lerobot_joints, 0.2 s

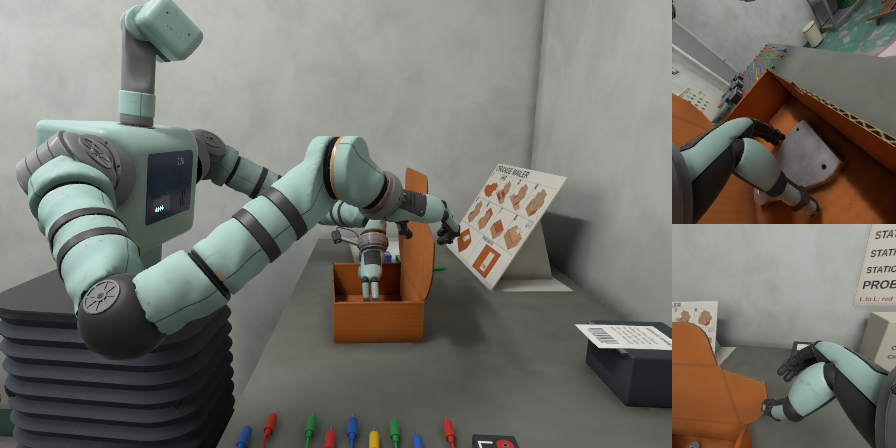R joints 47 49 -12 102 86 -77 81, 592 -183 215, 11 73 -68, 99 -12 3, 35, tips 13 15 104, 17 63 105, 3 63 105. L joints 60 33 -49 88 99 -77 -7, 501 12 16, 0 0 -100, -14 99 0, 81, tips 12 8 104, 18 -86 105, 4 -88 105. Torso joints 237. Base. Camera 537 -852 368, -12 97 -20, 99 12 0
{"right_j1.pos": 47.3, "right_j2.pos": 48.9, "right_j3.pos": -11.6, "right_j4.pos": 102.4, "right_j5.pos": 86.0, "right_j6.pos": -76.9, "right_j7.pos": 80.7, "right_grip.pos": 44, "right_thumb_x.pos": 12.9, "right_thumb_y.pos": 15.0, "right_thumb_z.pos": 104.2, "right_index_x.pos": 17.3, "right_index_y.pos": 62.8, "right_index_z.pos": 105.2, "right_middle_x.pos": 3.5, "right_middle_y.pos": 63.2, "right_middle_z.pos": 104.9, "left_j1.pos": 60.0, "left_j2.pos": 32.7, "left_j3.pos": -49.2, "left_j4.pos": 88.3, "left_j5.pos": 98.7, "left_j6.pos": -76.8, "left_j7.pos": -7.0, "left_grip.pos": 100, "left_thumb_x.pos": 12.4, "left_thumb_y.pos": 8.3, "left_thumb_z.pos": 103.9, "left_index_x.pos": 17.7, "left_index_y.pos": -86.2, "left_index_z.pos": 105.0, "left_middle_x.pos": 3.8, "left_middle_y.pos": -87.9, "left_middle_z.pos": 105.0, "t1.pos": 237.3, "forward.pos": 0.0, "left.pos": 0.0, "turn_left.pos": 0.0}

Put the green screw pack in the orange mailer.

{"right_j1.pos": 47.3, "right_j2.pos": 49.0, "right_j3.pos": -11.6, "right_j4.pos": 102.4, "right_j5.pos": 86.1, "right_j6.pos": -76.9, "right_j7.pos": 80.7, "right_grip.pos": 45, "right_thumb_x.pos": 13.1, "right_thumb_y.pos": 14.8, "right_thumb_z.pos": 104.2, "right_index_x.pos": 17.3, "right_index_y.pos": 62.7, "right_index_z.pos": 105.3, "right_middle_x.pos": 3.5, "right_middle_y.pos": 63.2, "right_middle_z.pos": 104.9, "left_j1.pos": 62.1, "left_j2.pos": 34.2, "left_j3.pos": -48.8, "left_j4.pos": 90.2, "left_j5.pos": 101.0, "left_j6.pos": -78.6, "left_j7.pos": -4.3, "left_grip.pos": 100, "left_thumb_x.pos": 12.3, "left_thumb_y.pos": 8.4, "left_thumb_z.pos": 104.0, "left_index_x.pos": 17.9, "left_index_y.pos": -86.4, "left_index_z.pos": 104.8, "left_middle_x.pos": 3.8, "left_middle_y.pos": -87.6, "left_middle_z.pos": 105.0, "t1.pos": 237.4, "forward.pos": 0.1, "left.pos": 0.1, "turn_left.pos": 0.0}
